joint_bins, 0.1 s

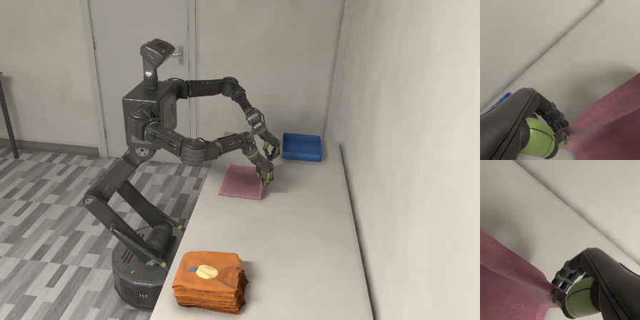R joints 85 35 -95 94 53 -67 69, 576 -135 870, -4 0 -100, 100 -3 -4, 0, tips 16 42 122, 21 58 126, 4 56 124, -13 52 122, -28 55 109. L joints 92 28 -105 88 58 -60 70, 589 99 869, -4 0 -100, -100 4 4, 1, tips 15 -40 123, 21 -57 126, 4 -56 125, -12 -51 121, -28 -52 109. Torso joints 378. Base. Camera 655 -1739 1827, -10 88 -47, 99 14 4

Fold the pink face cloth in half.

129 130 128 135 126 125 132 0 128 128 128 128 128 128 128 128 128 128 128 128 128 128 128 129 131 128 136 125 125 133 0 128 128 128 128 128 128 128 128 128 128 128 128 128 128 128 128 128 128 128
